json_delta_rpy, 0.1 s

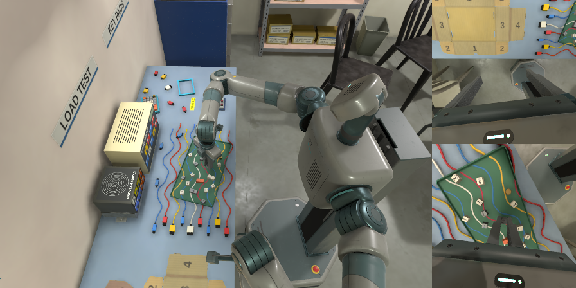R 495 -184 37, 0 0 -100, -61 79 0, 16. L 430 337 273, 0 0 -100, 0 -100 0, 128. Base. Camera 512 476 1119, -5 -58 -81, -100 10 -1

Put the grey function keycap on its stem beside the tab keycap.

{"right": {"position": {"x": -1.9, "y": -19.4, "z": 3.1}, "rotation": {"roll": -0.1, "pitch": 0.0, "yaw": 2.1}, "grip": 0.10}}
